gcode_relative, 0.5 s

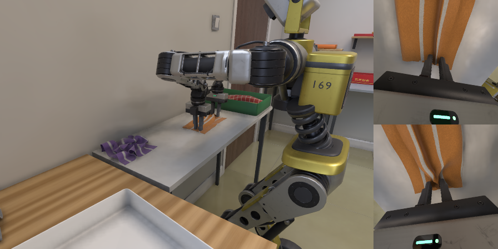R 453 -251 19, 0 7 -100, 100 5 0, 21. L 418 -36 15, 0 -7 -100, -100 -4 0, 17. Base. Camera -150 805 413, 57 -74 -35, -79 -61 1

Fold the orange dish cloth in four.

T1 G91 G1 X-7.1 Y-0.2 Z-5.9 A0.0 B0.0 C0.0 S40.0
T2 G91 G1 X-5.9 Y-0.1 Z1.0 A0.0 B0.0 C0.0 S30.9
